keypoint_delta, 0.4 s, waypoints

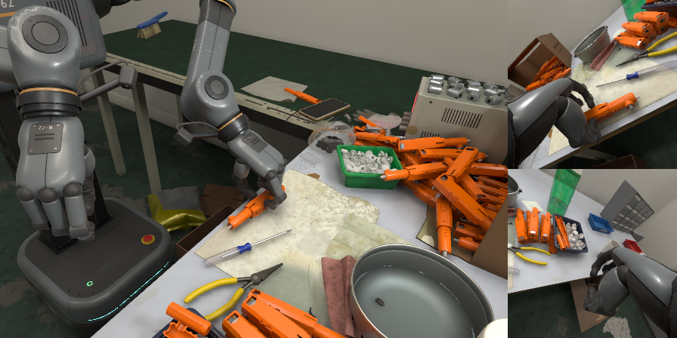R -208 312 318, 1 100 0, 18 -1 -98, 10, tips 17 28 107, 26 64 109, 6 44 75, -13 40 66. L 24 427 500, 9 99 -5, -86 11 51, 11, tips 17 -27 107, 25 -64 109, 6 -45 63, -14 -43 56. Camera 1192, 1 57 82, 100 -2 0

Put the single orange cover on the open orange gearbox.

R500500500500500504501500496t500500500i499500500m500500500r500500500 L500500500496501502504500498t500503500i500498500m500500500r500500500
